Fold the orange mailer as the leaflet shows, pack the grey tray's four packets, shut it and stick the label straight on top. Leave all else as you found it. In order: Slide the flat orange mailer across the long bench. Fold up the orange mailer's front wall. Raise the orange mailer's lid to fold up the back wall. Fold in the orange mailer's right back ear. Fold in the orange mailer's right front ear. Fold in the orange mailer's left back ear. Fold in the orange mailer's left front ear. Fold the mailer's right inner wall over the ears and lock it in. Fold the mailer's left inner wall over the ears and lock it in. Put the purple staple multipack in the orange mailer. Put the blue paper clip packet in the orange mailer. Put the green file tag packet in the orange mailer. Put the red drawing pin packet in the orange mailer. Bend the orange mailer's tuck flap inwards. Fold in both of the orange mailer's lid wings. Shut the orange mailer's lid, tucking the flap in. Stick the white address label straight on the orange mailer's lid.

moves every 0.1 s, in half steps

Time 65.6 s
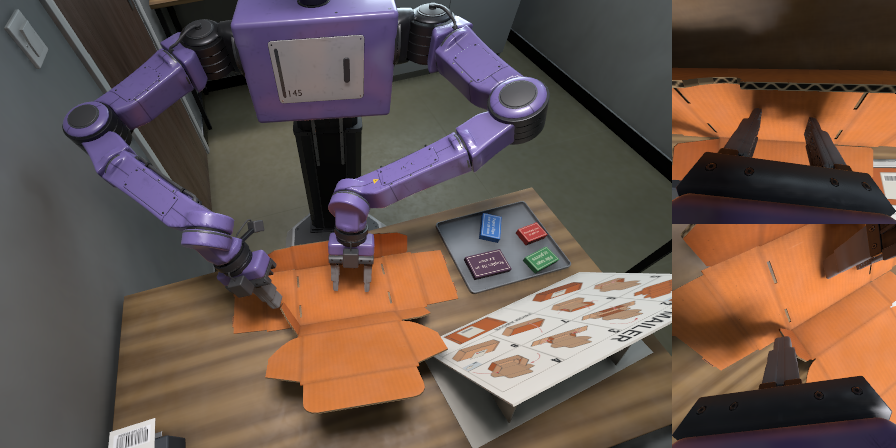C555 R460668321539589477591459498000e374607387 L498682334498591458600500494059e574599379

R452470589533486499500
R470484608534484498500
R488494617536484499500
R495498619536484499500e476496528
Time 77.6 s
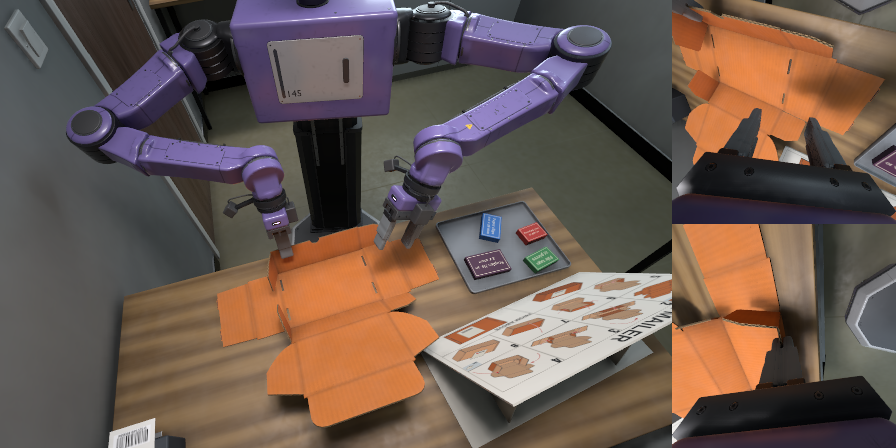C555 R461672352511593465473537589002e374610388 L520656347468589467587541527060e608594409

R500504500
R502504499 L503500500500500500500
hold
hold
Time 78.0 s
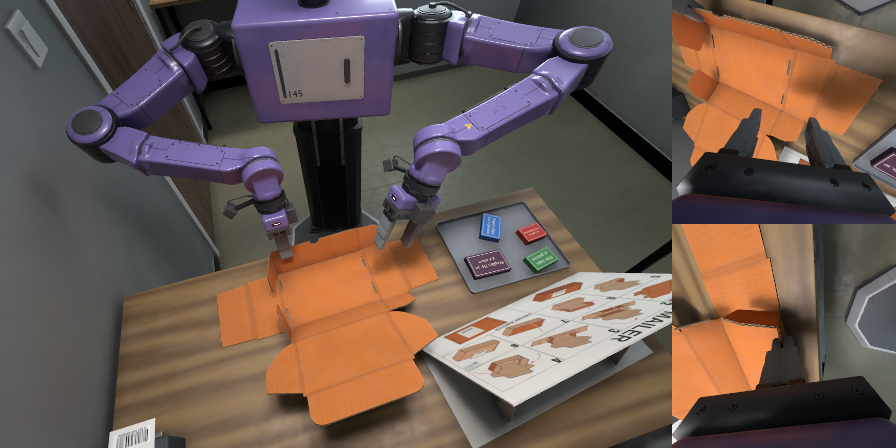C555 R461673351511593465472537589002e374610388 L520657347468589467587541527060e608594409

hold
hold
L537508479500500500460
L571518460500500500460
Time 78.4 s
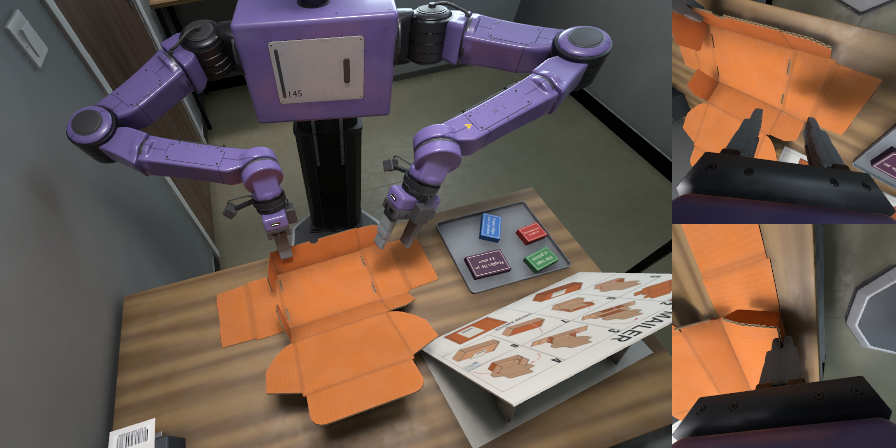C555 R461673351511593465473537589002e374610388 L522657346468589467587541527042e608594410

L589528442500500500460
L581534435500500500480
L551542421e489516478
L521550410e473518449
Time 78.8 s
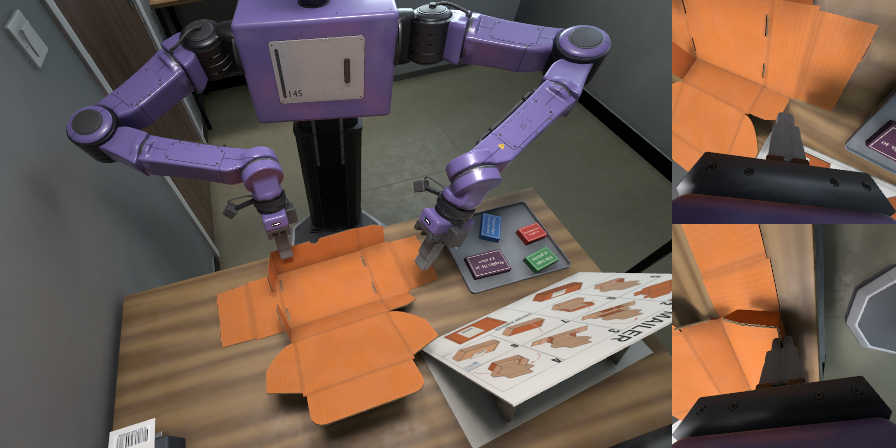C555 R461673351511593465473537589002e374610388 L535662337468589467587541527000e610596413

L499556402e455522430
L486556402e447520424
L462554417e439522423
L442546442e441524435
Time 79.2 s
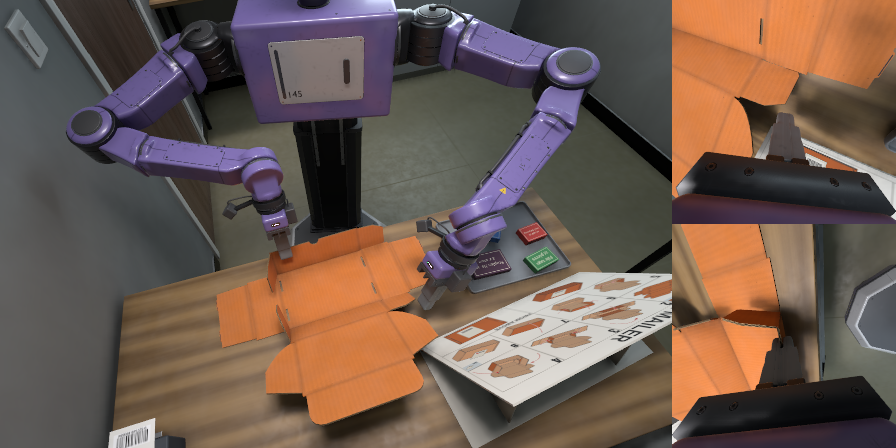C555 R461673351511593465473537589002e374610388 L536672319468589468587541527000e601600399

L454524494
L482502544
L491482567
R503500503 L477472566
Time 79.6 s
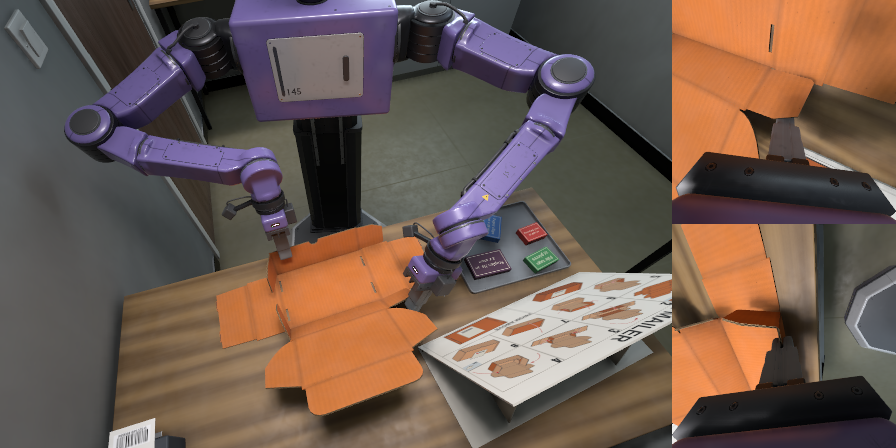C555 R461673351511593465472537589002e374609389 L530675321469589467587541527000e600600399

L451474548
L436480532
L422490528e473500470
L418500526
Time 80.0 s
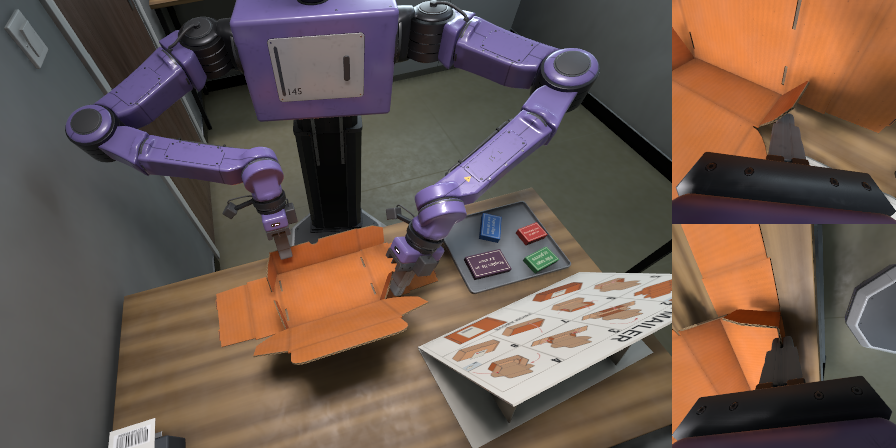C555 R461673351510593465473537589002e374609388 L520671328469589467587541527000e599598397

L425514516
L434520495
L439526473
L447524458
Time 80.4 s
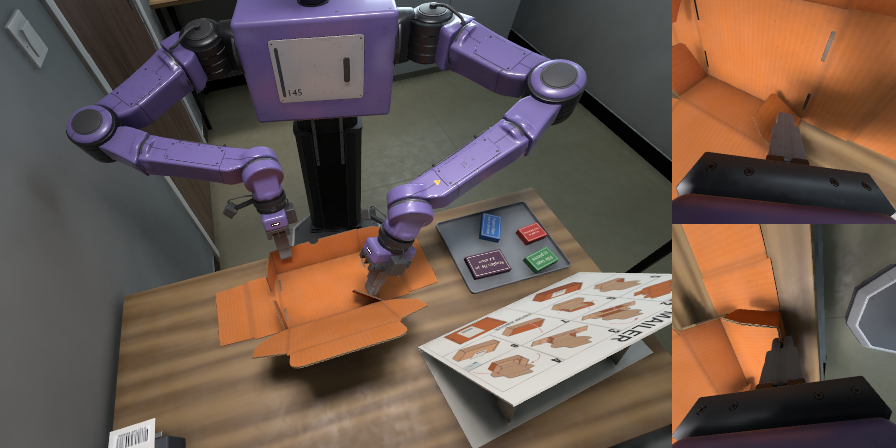C555 R461673351510593465474537589002e374610388 L509673329469589467587540527000e591599390

L466516466
L487504485
L516488516e519498513
L536474537e547492534
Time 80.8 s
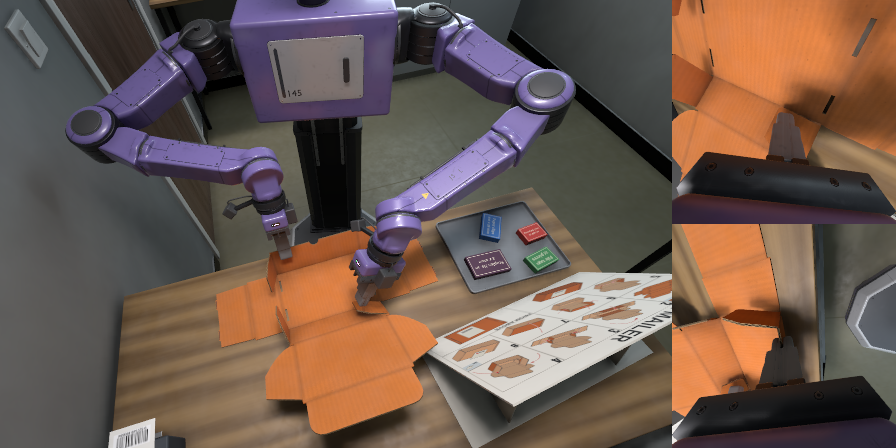C555 R461673351511593465473537589002e374610388 L504675324469589467587541527000e587600387

L552460540
L555450535501500502500
L551450552511504504500
L541456578522510505500
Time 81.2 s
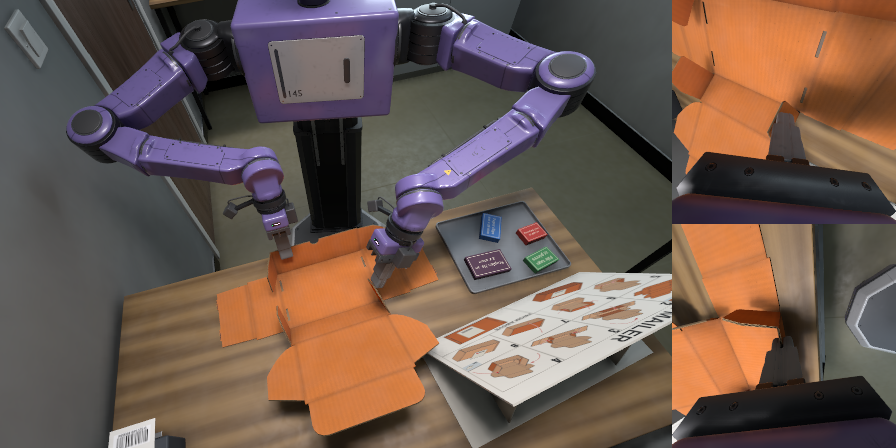C555 R461673351511593465473537589002e374610388 L512669331468589467587541527000e598597395

L520468603530514509500e545490551
L501480614533516509500e533498540
L485492619535516510500e521504529
Re502498499 L476496621535516510500e514504520
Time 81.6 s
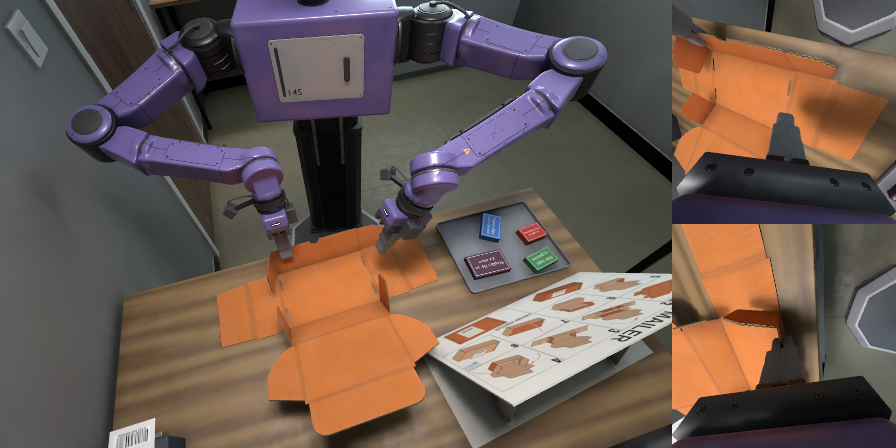C555 R461673351511593465473537589002e374609388 L514663351460591489587541527000e604595403

L473502621535516510500e511508517
L474502613532516507500e506506511
L483502579522512505500
hold
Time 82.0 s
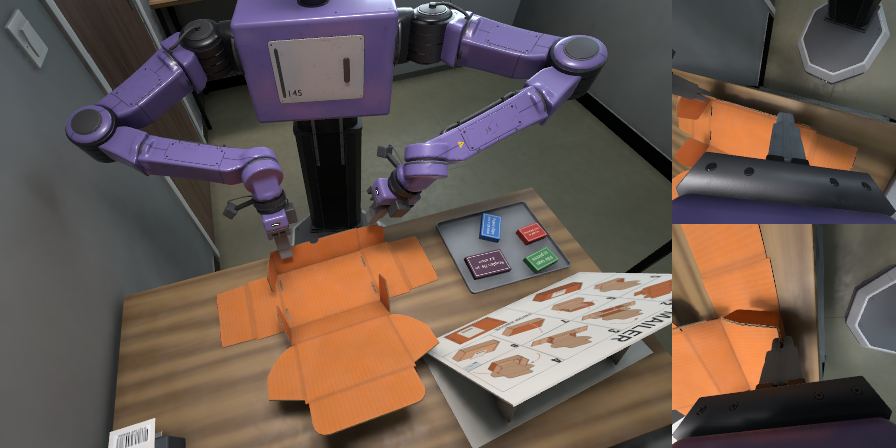C555 R461673351511593465473537589002e374610388 L510663371456589509587541527000e606596406

hold
L500500503
hold
L498506504
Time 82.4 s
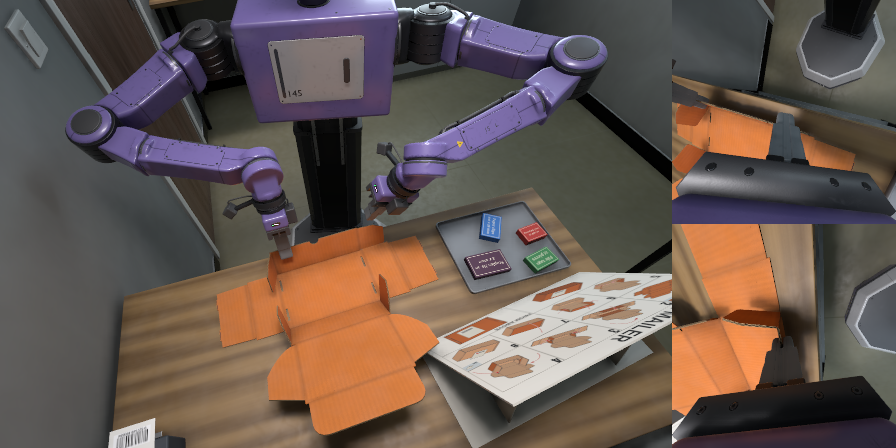C555 R461673351511593465473537589002e374610388 L510663372455589511587541527000e606596406

L496536517
L496564524
L518562500
L540536464
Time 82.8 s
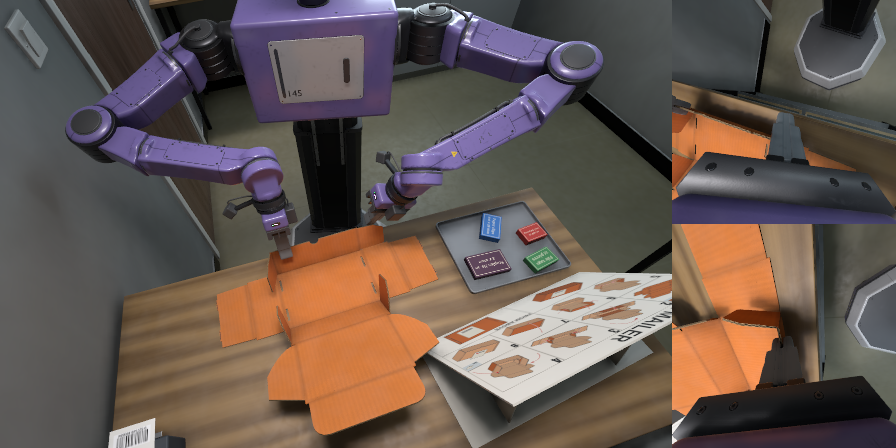C555 R461673351511593465473537589002e374610388 L511673373455589511587541527000e606599406

L539510437e503508503
L519496429
L491494432
L469494435
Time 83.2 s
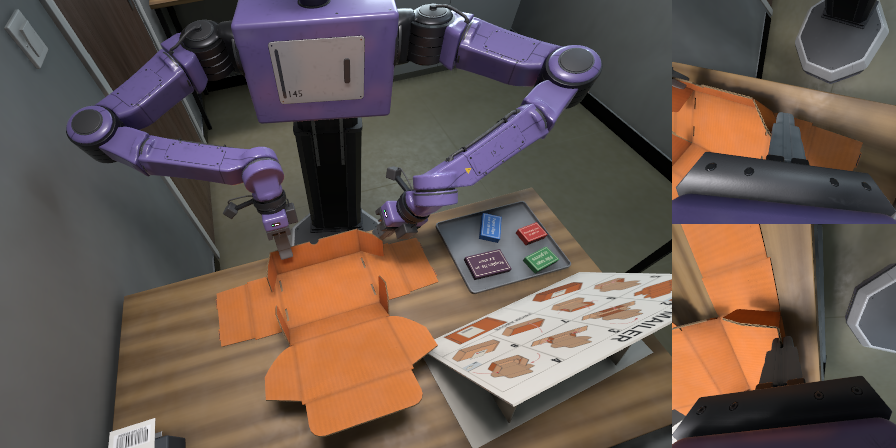C555 R461673351510593465474537589002e374610388 L513672361455589511587541527000e604600404

L455502433
L449508433
L445514449e447514448
L443514475e458512462
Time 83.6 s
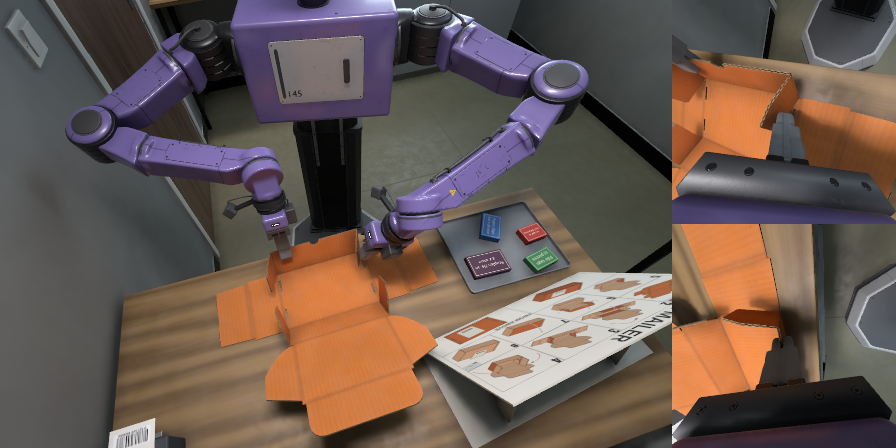C555 R461673351511593465473537589002e374610388 L504674351455589512588540527000e595600393

L439512504e466510471
L440512521e470504476
L457506523e480506485
L485502510e493500495
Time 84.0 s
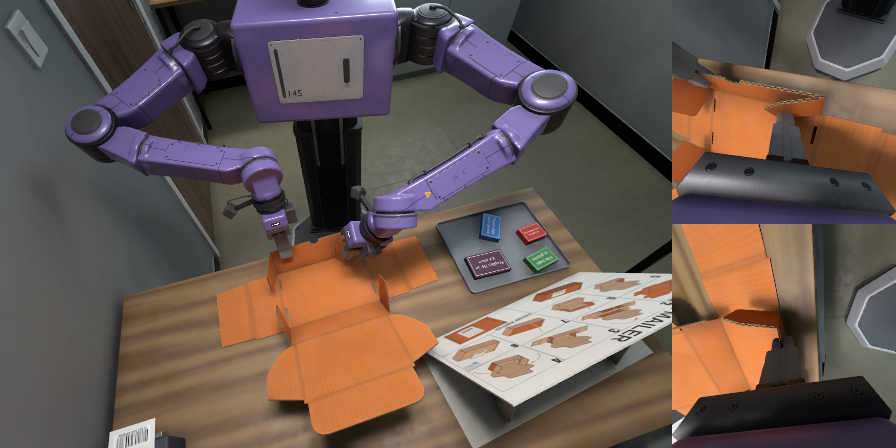C555 R461673351511593465473537589002e374610388 L495676353456589511587540527000e589602388

L519492489e513498510
L546484477
L562470480
R500500500 L562458493
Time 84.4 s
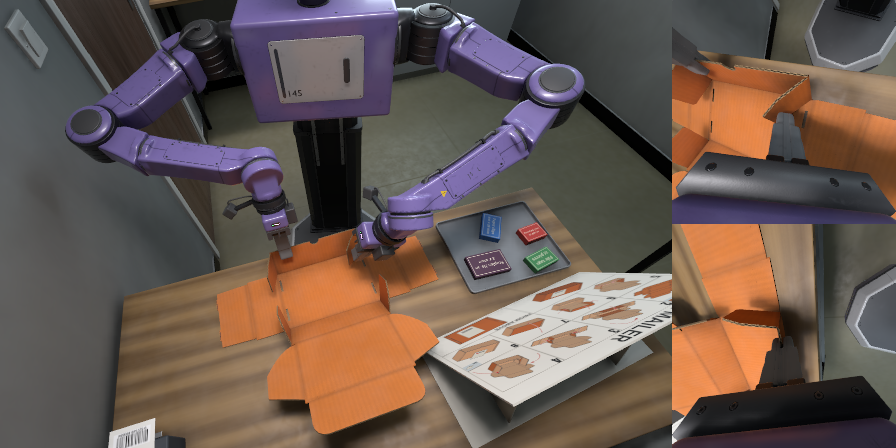C555 R461673351511593465473537589002e374610388 L503672350455589511587541527000e592601391

L560442510
L555434517500504500500
L539446507495524497500e519480520
L521466491488546492500e494492492
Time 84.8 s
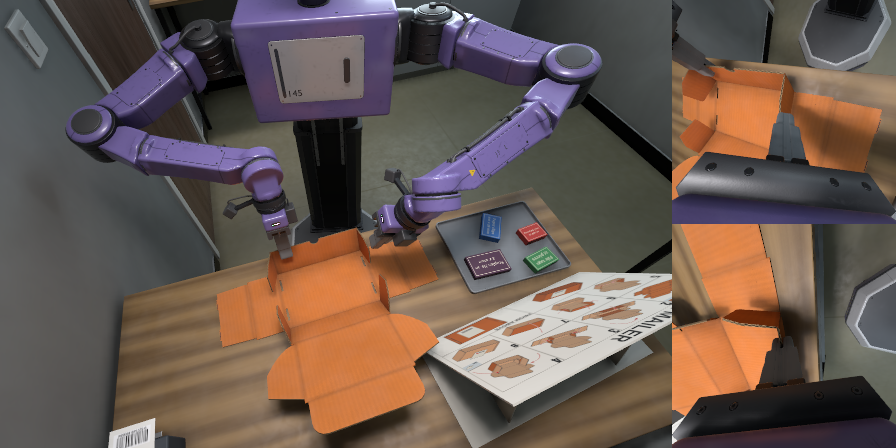C555 R461673352511593465473537589002e374610388 L512662352457589512589541519000e599596398

L508480478484562490500e470498470
L504486473483566488500e462492464
L502486475483568488500e465496467
L502484475481568490500
